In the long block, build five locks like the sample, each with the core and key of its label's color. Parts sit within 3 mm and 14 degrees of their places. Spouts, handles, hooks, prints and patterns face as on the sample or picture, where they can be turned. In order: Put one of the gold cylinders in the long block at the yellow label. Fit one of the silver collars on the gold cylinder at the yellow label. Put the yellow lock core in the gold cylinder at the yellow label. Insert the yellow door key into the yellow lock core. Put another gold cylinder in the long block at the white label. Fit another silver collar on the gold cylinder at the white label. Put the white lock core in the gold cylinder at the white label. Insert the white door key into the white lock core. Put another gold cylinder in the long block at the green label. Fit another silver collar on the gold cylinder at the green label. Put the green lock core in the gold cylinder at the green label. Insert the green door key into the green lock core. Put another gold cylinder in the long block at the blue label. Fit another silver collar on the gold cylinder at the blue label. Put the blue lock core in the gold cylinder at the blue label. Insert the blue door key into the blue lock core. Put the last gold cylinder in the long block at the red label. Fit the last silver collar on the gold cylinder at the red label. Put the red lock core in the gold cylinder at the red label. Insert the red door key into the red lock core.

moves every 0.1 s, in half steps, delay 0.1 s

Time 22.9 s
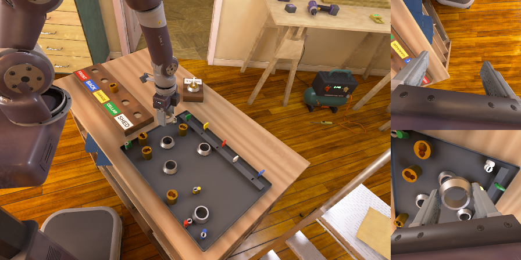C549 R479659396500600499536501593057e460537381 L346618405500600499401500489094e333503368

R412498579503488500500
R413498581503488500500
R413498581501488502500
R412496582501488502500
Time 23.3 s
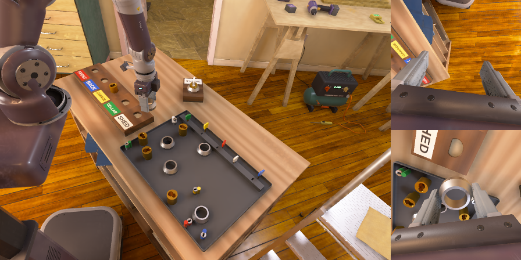C549 R461660413501600500528500596057e447537393 L346618405500600499401500489094e333503368

R412496579501488502500
R412496582501488502500
R412498582501488502500
R413498581501488502500
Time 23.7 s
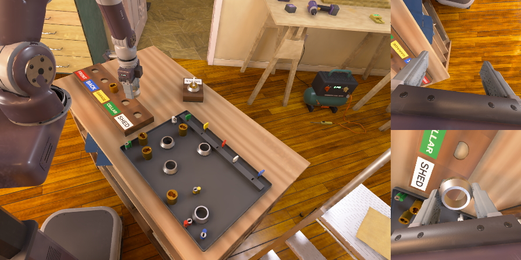C549 R444659430500600499520501598057e434539402 L346618405500600499401500489094e333503368

R417502575501490502500
R420508570503490500500
R428522564503490500500
R439534555501492502500
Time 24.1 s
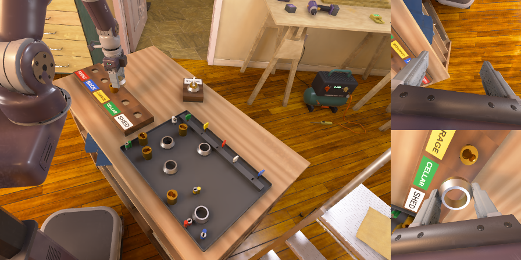C549 R427661446500600499512501599057e422544409 L346618405500600499401500489094e333503368

R461538535
R481534518503498500500
R492520503
hold
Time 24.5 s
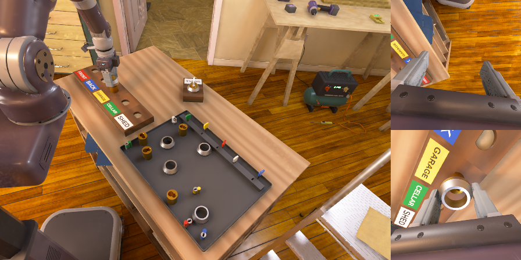C549 R418668454500600499509501600057e417554413 L346618406500600499401500489094e333503368

hold
hold
hold
R500500500
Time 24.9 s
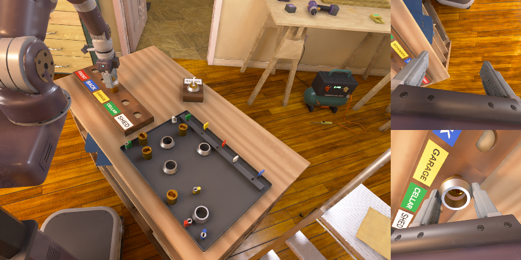C549 R418669454500600500508500600057e416555414 L346618405500600499401500489094e333503368

R500504500
R500506497
R500508497500500500500
R499508498
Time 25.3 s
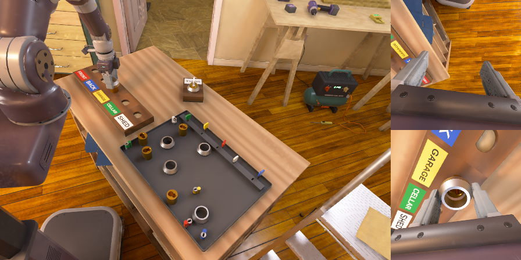C549 R418671455500600500508500600057e416556414 L346618405500600499401500489094e333503368

R499508498
R499506498
R499506498
R499508498
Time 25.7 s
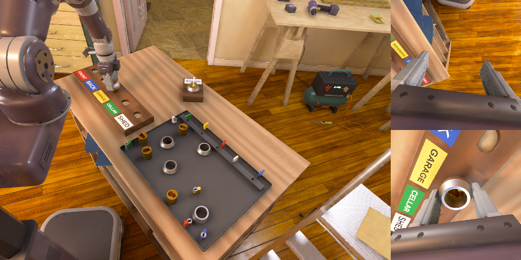C549 R418673455500600500508500600057e416558414 L346618405500600499401500489094e333503368

R500508497
R500508497
R499506498
R499508498
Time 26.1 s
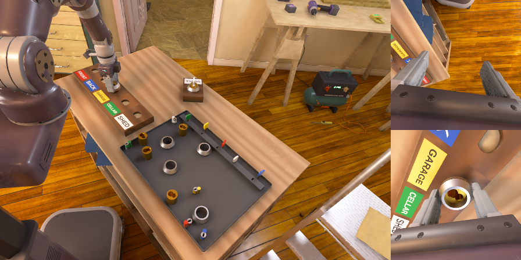C549 R418675455500600500508500600057e417561415 L346618405500600499401500489094e333503368

R498508497
R498508497
R499506498
R500506497
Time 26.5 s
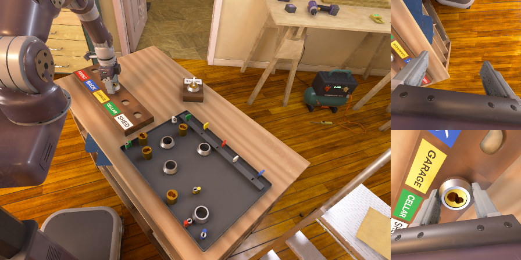C549 R418678454500600500508500600057e416563415 L346618405500600499401500489094e333503368

R500506497
R499506498
R500506500
hold
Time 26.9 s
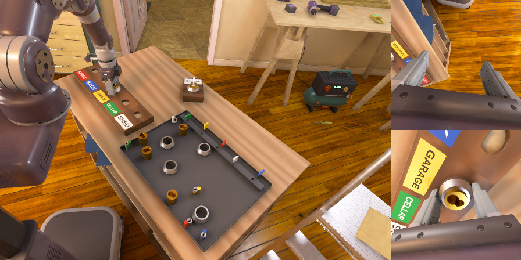C549 R418680454500600500508500600057e416564415 L346618405500600499401500489094e333503368

hold
hold
R499498498
hold
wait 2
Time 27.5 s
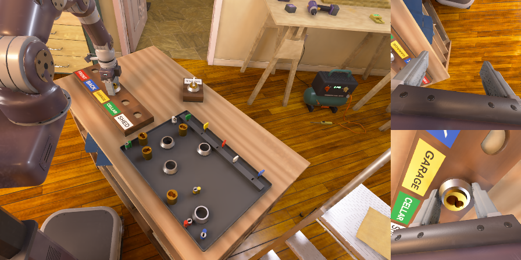C549 R418680455500600500508500600057e416565415 L346618405500600499401500489094e333503368

R499496498
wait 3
R499496498500500500511
R499498498
hold
hold
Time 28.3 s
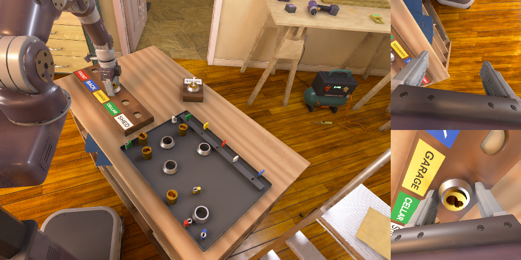C549 R418680455500600500508500600068e416565415 L346618405500600499401500489094e333503368

hold
R500490497
R500478497
R500458497
R501436494500500500497
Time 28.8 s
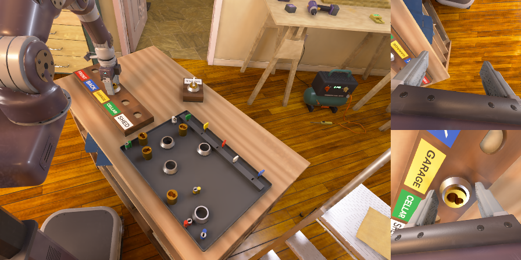C549 R418677455500600500508500600068e416563415 L346618405500600499401500489094e333503368

R513428477500498500500
R534432453500496500497
R553446431500494500500
R563466418497494500497
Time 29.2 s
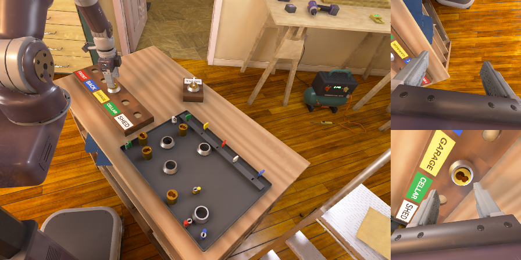C549 R423663448500600501506499600062e419549411 L346618405500600499401500489094e333503368

R565484411497492500500
R567494410497492500497
R567496410499492498500
R567498410499492498497
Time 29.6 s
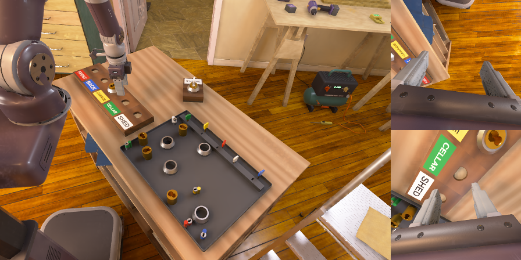C549 R436660431499600500501500600056e428540404 L346618405500600499401500489094e333503368

R568498409499492498500
R568500409499492498497
R568500409499492498500
R568500409497492500497
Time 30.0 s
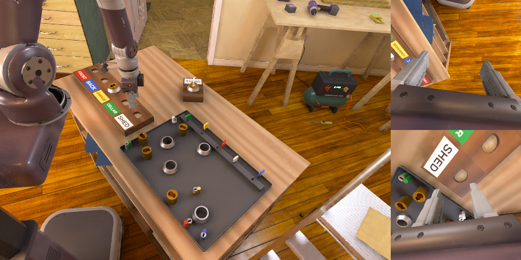C549 R451660412500600500495500600050e440536395 L346618405500600499401500489094e333503368

R567498410499494498500
R567498410499494498497
R568498409500492500500
R568498409500492500497
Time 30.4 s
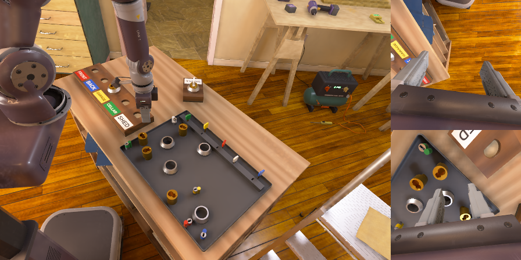C549 R465660394500600500490500600044e453534385 L346618405500600499401500489094e333503368

R565500408499492498500
R565500408499492498497
R567498407499492498500
R568498409499492498497
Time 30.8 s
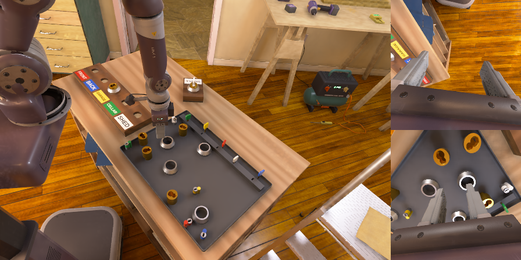C549 R479660376500600501484499599038e465534371 L346618405500600499401500489094e333503368

R568500409499492498500
R568498409499492498497
R565500408497494500500
R567502410497494500500
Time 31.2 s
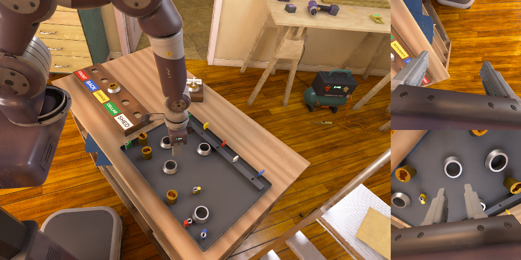C549 R493660358499600501479499598032e473535355 L346618405500600499401500489094e333503368

R563508415499492498500
R558518422499492498496
R548532432
R538548445499496498500
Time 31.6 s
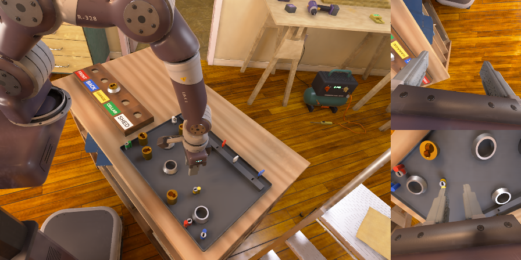C549 R506663341499600501474499597028e479540343 L346618405500600499401500489094e333503368

R526550465
R514544482
R505526493
R499510498
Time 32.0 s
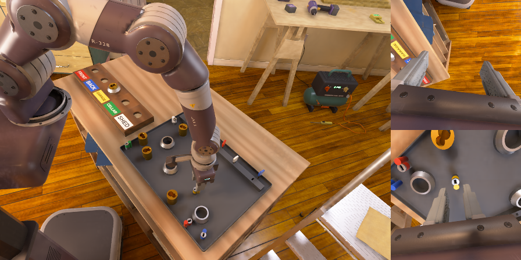C549 R511672335499600501473499596028e483550337 L347618405500600499401500489094e333503368

hold
hold
R499500498
R497508500
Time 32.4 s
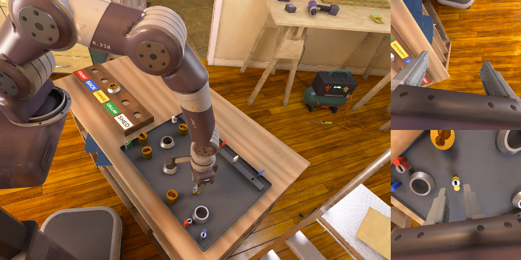C549 R511673335500600500473500596028e484551337 L346618405500600499401500489094e333503368

R497516500
R494528499
R494536499
R496532501
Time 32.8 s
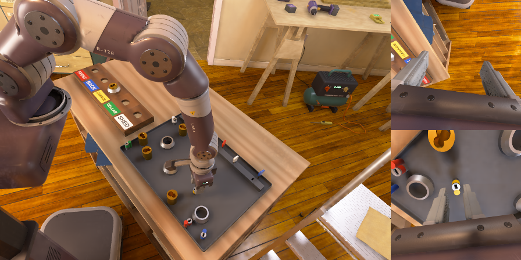C549 R510678334500600500473500596028e484555337 L346618405500600499401500489094e333503368

R497522500
R497510500
hold
hold
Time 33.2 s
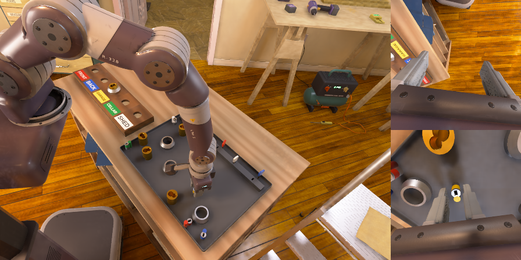C549 R510682335500600500473500596028e485559337 L346618405500600499401500489094e333503368

R497498500500500500478
hold
hold
hold
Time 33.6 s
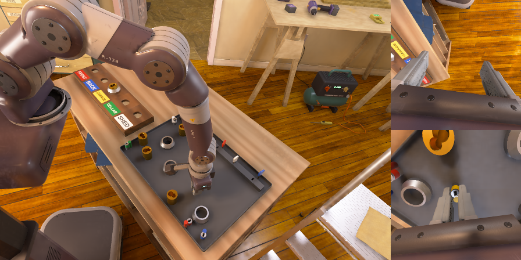C549 R510682335500600500473500596014e485559337 L346618405500600499401500489094e333503368

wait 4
R498498501
hold
hold
hold
R497484500
R498464501
R495432507
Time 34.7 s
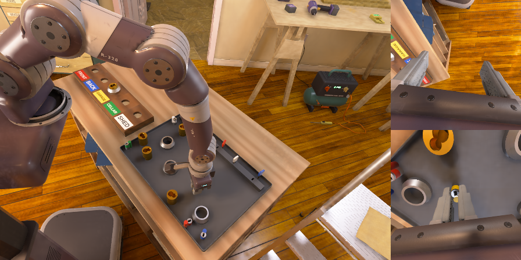C549 R510680335500600500473500596014e485559337 L347618405500600499401500489094e333503368

R487408515
R472402532498496501500
R458410550498494501500
R445432569500492500500
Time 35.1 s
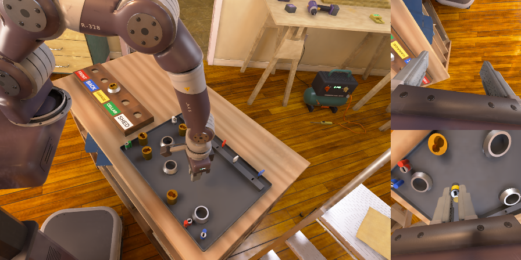C549 R506662340501600499471501596014e480543340 L346618405500600499401500489094e333503368

R434454582501492502500
R431476590501490502500
R427490592501490502500
R426496593501490502500
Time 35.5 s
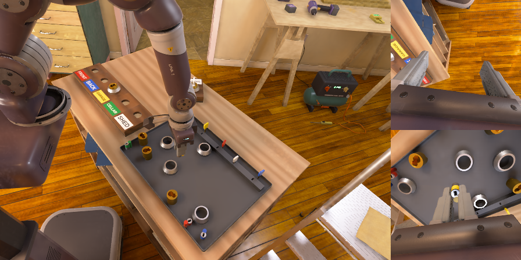C549 R495654354501600499466501594014e472531351 L346618405500600499401500489094e333503368

R426498593501490502500
R426500593503490500500
R423500593501490502500
R425498592501490502500
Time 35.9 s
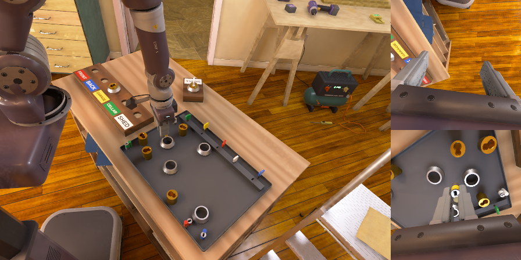C549 R478654376501600499459501591014e464529366 L346618405500600499401500489094e333503368

R426498591501490502500
R425500592503488500500
R423500593504488502500
R425498592502490503500
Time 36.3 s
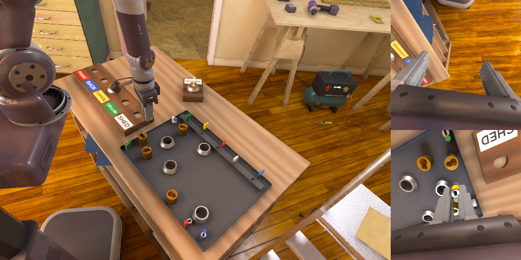C549 R463654395501600499452501587014e452529381 L346618405500600499401500489094e333503368

R426498593501490502500
R425498592501490502500
R425498592503490500500
R425498592503490500500
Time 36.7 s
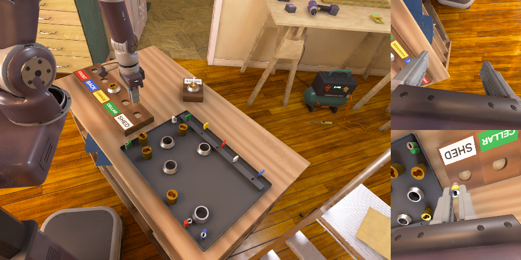C549 R448654414501600499446501584014e440531393 L346618406500600499401500489094e333503368

R425498592501490502500
R425498592501490502500
R426500591501490502500
R429504588501490502500
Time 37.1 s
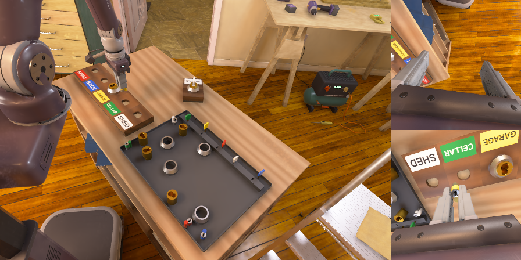C549 R433654433501600499440501580014e428534402 L346618405500600499401500489094e333503368

R433510583502490503500
R438524574504492502500
R448536561503492500500
R467538539
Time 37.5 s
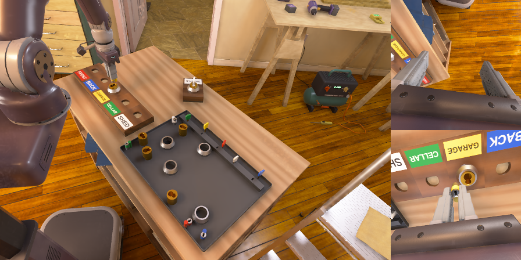C549 R420658450500600500435500576014e419542409 L346618405500600499401500489094e333503368

R484534518
R494520505
hold
hold
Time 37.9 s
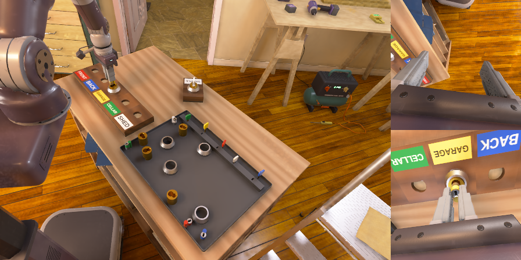C549 R417664454500600500433500575014e416550413 L346618405500600499401500489094e333503368

R499498498
hold
R499502498
R499506498500502500500
R499510498
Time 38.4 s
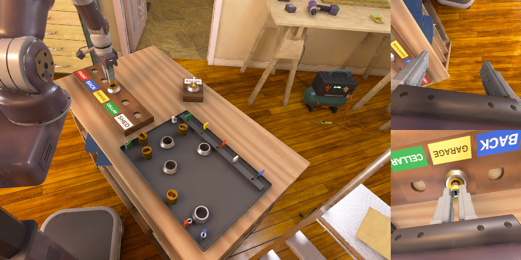C549 R417664454500600500433500575014e416551413 L346618405500600499401500489094e333503368

R499510498
R499510498
R499508498
R500508497
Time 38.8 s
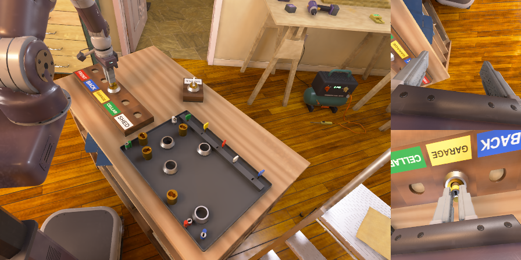C549 R417667454500600500434500575014e416553414 L346618405500600499401500489094e333503368

R499510498
R499510498
R499510498
R499508498
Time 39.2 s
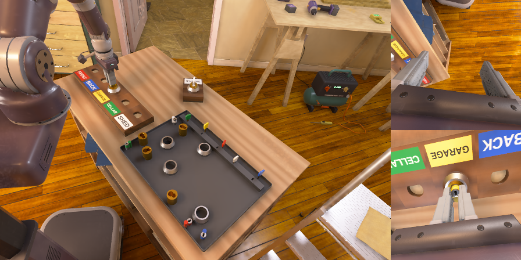C549 R417669454500600500434500575014e416555414 L346618405500600499401500489094e333503368

R499508498
R499508498
R499508498
hold
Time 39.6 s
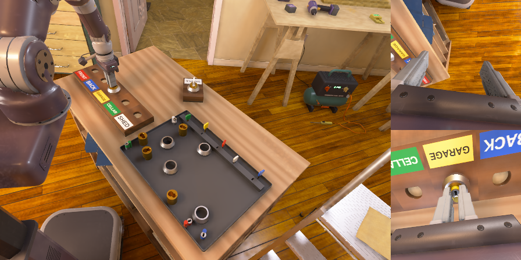C549 R417672454500600500434500575014e416557415 L346618405500600499401500489094e333503368

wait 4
R500498497
hold
hold
hold
R499498498500500500511
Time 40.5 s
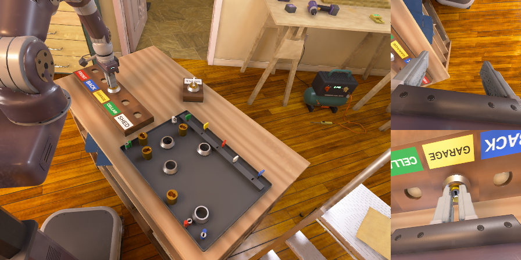C549 R417673454500600500434500575014e416557415 L346618405500600499401500489094e333503368

hold
hold
hold
R500490497
R500476497
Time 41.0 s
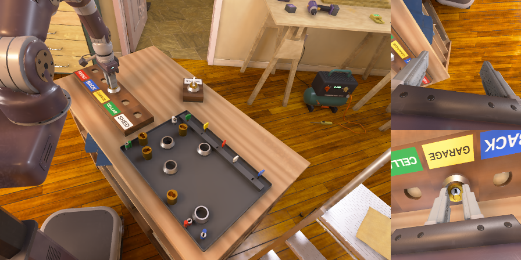C549 R417673454500600500434500575025e416558415 L346618405500600499401500489094e333503368

R511460491
R534446481
R559448469
R581462457
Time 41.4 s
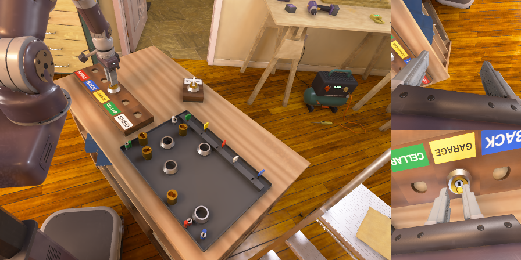C549 R420665453500600500434500575025e418550413 L346618406500600499401500489094e333503368

R593478453
R597490452497498500500
R599496451499498498497
R597496449499498498500
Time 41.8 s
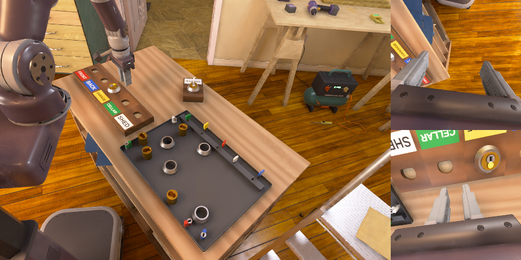C549 R436660445499600501434499575025e430543408 L346618405500600499401500489094e333503368

R597498449
R596498450499498498500
R597498449
R597498449
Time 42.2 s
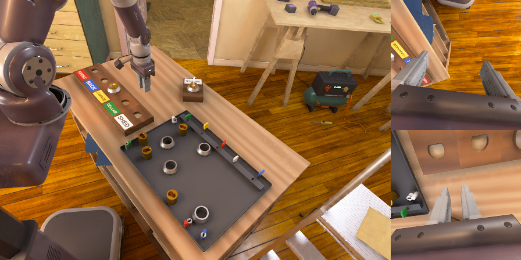C549 R459660434499600500433499574022e444542402 L346618405500600499401500489094e333503368

R599498451
R599498451499498498500
R597498449
R597498449500498497500
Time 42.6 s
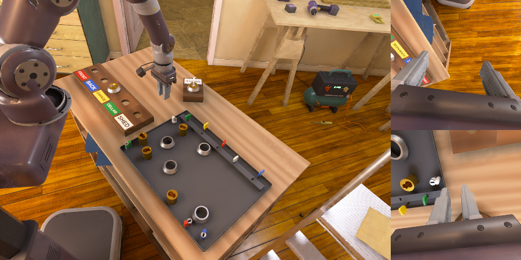C549 R480660424499600500432500574022e457543395 L346618405500600499401500489094e333503368

R597498449500498497497
R596500450
R594502452
R591508454
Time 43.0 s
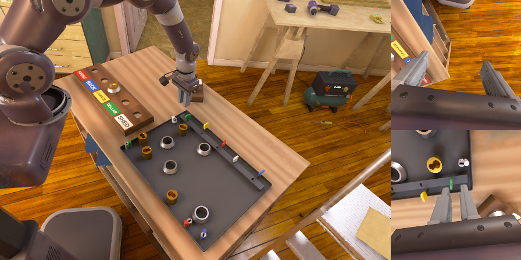C549 R500660414499600500432500573019e468546388 L346618405500600499401500489094e333503368

R579518458499498498500
R569532464
R550538473
R528536483
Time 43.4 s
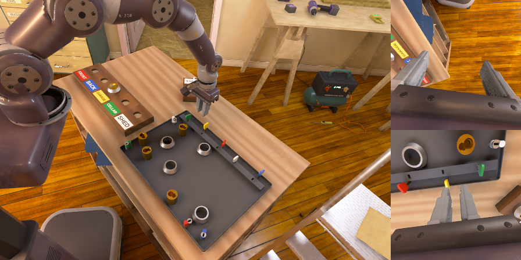C549 R517664406499600500431500572019e477555382 L346618405500600499401500489094e333503368

R509524493
R502510499
hold
hold
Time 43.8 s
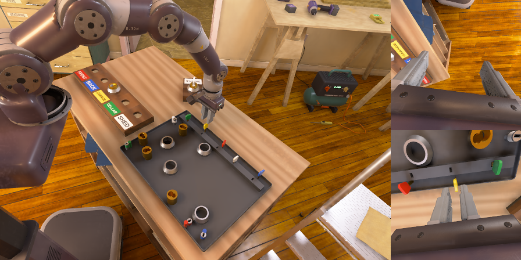C549 R521670404500600500431500572019e480561381 L346618405500600499401500489094e333503368

hold
R499508496
R499518496
R498530497
